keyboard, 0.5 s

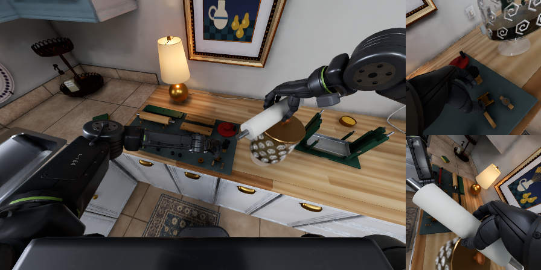R 210 278 299, 0 100 0, -57 -1 82, 44, tips 12 11 105, 18 67 106, 4 67 106, -11 68 102, -23 65 92. L 65 606 355, 22 97 -13, -50 0 -86, 39, tips 13 -13 105, 20 -65 105, 6 -65 105, -8 -34 55, -18 -33 50. Base. Head 0 52. Camera 663, -1 79 62, 100 2 0

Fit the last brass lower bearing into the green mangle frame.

R> x15 L> f28 q1
